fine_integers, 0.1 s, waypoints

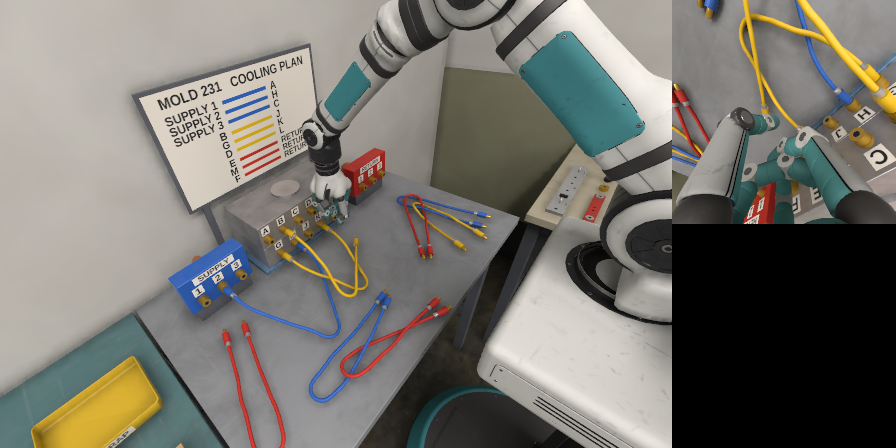R 639 -5 147, -1 -5 -100, 96 -28 0, 29, tips 0 -22 147, -14 4 119, 13 18 147, -14 18 147, 20 7 91. Base. Camera 140 459 678, 57 -53 -63, -73 -68 -9
63860,-504,14710,24829,18716,-534,2879,0,-2218,14650,-1441,420,11878,1308,1776,14690,-1367,1843,14723,2019,726,9079,0,0,0

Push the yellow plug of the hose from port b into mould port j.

63108,-2574,13826,20900,22619,-767,2761,0,-2214,14673,-1613,535,11643,1326,1841,14797,-1437,1848,14710,2023,684,9381,-17,-5,1
